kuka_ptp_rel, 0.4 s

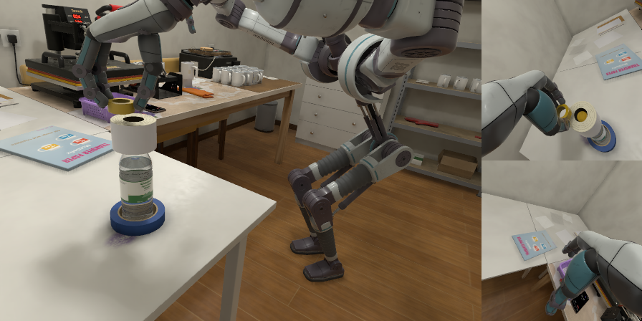R joints 143 20 -77 89 -109 95 -114, 810 66 380, 0 0 -100, 100 0 0, 119, tips 21 -14 152, 30 130 154, 6 130 155. L joints -17 119 53 62 119 -53 -18, 887 636 276, 9 -1 -100, -98 18 -9, 36, tips 21 -30 153, 30 -86 154, 6 -86 154. Torso joints 266. Camera 806 1179 410, -23 -88 -41, -97 20 10

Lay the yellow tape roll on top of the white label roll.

R: PTP_REL {A1 0.03, A2 0.07, A3 0.04, A4 0.14, A5 0.02, A6 0.04, A7 0.07}
L: PTP_REL {A1 2.17, A2 -1.06, A3 -1.03, A4 4.27, A5 -2.42, A6 0.56, A7 3.62}
L: GRIP(21.2)
